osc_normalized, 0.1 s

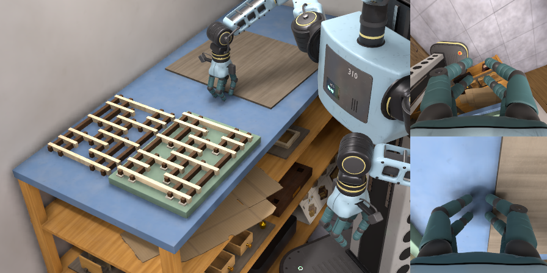R 240 -490 816, 0 0 -100, -89 -46 0, 21, tips 18 -18 131, 19 20 132, -19 20 132, -19 -18 131. L 342 331 945, 1 -1 -100, 100 5 1, 20, tips 19 18 131, 19 -18 131, -19 -18 131, -19 18 131. Base. Camera 956 1053 1911, -31 -74 -60, -90 42 -6

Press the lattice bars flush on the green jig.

[0.002, 0.001, 0.076, 0.000, 0.000, 0.000, 0.58, 0.000, -0.019, 0.000, 0.000, 0.013, -0.002, 0.000, 0.012, 0.002, 0.000, -0.021, 0.002, 0.000, -0.002, 0.001, 0.000, 0.000, 0.000, 0.65, 0.000, 0.000, 0.000, 0.000, 0.000, 0.000, 0.000, 0.000, 0.000, 0.000, 0.000, 0.000, 0.000, 0.000, 0.000]
